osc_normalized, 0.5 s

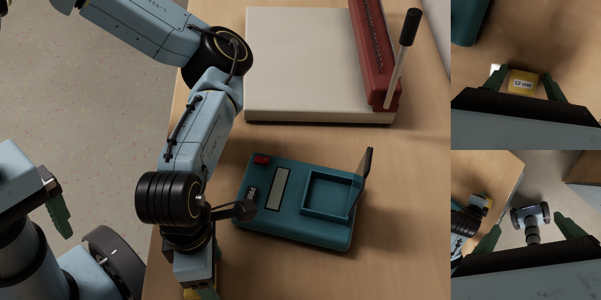R 417 -27 305, 0 0 -100, 0 -100 0, 110. L 450 204 23, 17 17 -97, 74 -67 1, 74. Camera 755 -42 763, -49 44 -75, 68 74 -1

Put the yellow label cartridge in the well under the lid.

[0.000, 0.000, 0.000, 0.000, 0.000, 0.000, -1.00, 0.000, 0.000, -0.007, 0.000, 0.000, 0.000, -0.25]
